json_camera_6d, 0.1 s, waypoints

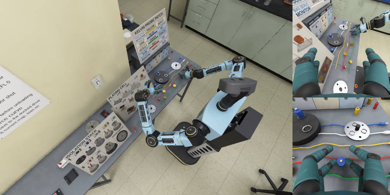R 357 -243 1440, -52 -16 84, 70 -64 31, 37, tips 19 -27 131, 19 27 131, -19 17 130, -19 -18 130. L 59 -85 1134, 43 -37 83, 89 33 -31, 112, tips 19 66 131, 19 -66 131, -19 -66 131, -19 66 131. Base. Camera 2067, -1 -45 -89
{"right": {"position": [0.357, -0.243, 1.440], "rotation": [-0.483, -0.753, -0.447, 0.704, -0.637, 0.313], "gripper": 0.037, "thumb": [0.019, -0.027, 0.131], "index": [0.019, 0.027, 0.131], "middle": [-0.019, 0.017, 0.130], "ring": [-0.019, -0.018, 0.130]}, "left": {"position": [0.059, -0.085, 1.134], "rotation": [0.159, -0.870, -0.467, 0.890, 0.331, -0.314], "gripper": 0.112, "thumb": [0.019, 0.066, 0.131], "index": [0.019, -0.066, 0.131], "middle": [-0.019, -0.066, 0.131], "ring": [-0.019, 0.066, 0.131]}, "base": [0.000, 0.000, 0.000]}

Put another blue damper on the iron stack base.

{"right": {"position": [0.353, -0.260, 1.402], "rotation": [-0.483, -0.753, -0.447, 0.704, -0.637, 0.313], "gripper": 0.037, "thumb": [0.019, -0.027, 0.131], "index": [0.019, 0.027, 0.132], "middle": [-0.019, 0.003, 0.125], "ring": [-0.019, -0.004, 0.125]}, "left": {"position": [0.059, -0.085, 1.134], "rotation": [0.160, -0.869, -0.468, 0.890, 0.332, -0.314], "gripper": 0.112, "thumb": [0.019, 0.066, 0.131], "index": [0.019, -0.066, 0.131], "middle": [-0.019, -0.066, 0.131], "ring": [-0.019, 0.066, 0.131]}, "base": [0.000, 0.000, 0.000]}
